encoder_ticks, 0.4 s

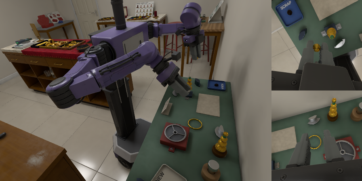R joints 90 69 100 134 30 87 38, 515 -198 216, 72 8 -68, 11 -99 0, 28. L joints 87 28 115 107 16 153 162, 468 79 240, 21 7 -97, -43 -89 -16, 16. Torso joints 774. Base. Camera 662 -667 578, -53 61 -58, 81 58 -13
3072,2830,3183,3576,2394,3042,2478,28,3036,2369,3360,3267,2230,3790,3893,16,774,0,0,2048

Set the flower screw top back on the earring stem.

3075,2833,3181,3573,2394,3044,2475,28,2920,2303,3400,3209,2205,3820,4029,12,774,0,0,2048
